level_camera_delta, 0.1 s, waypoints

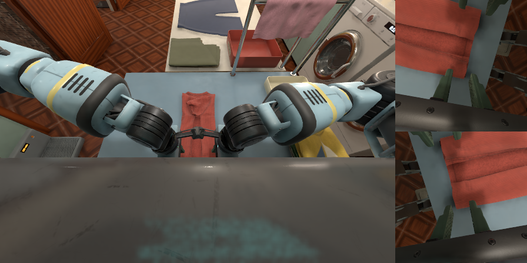R 62 441 130, -16 99 -1, -1 1 100, 31. L -58 440 128, 18 98 0, 0 0 -100, 31. Base. Head 0 63. Camera 1317, 0 89 45, 100 0 0

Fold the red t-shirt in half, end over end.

R496538494501501500500 L501537497 B500500500 E501499
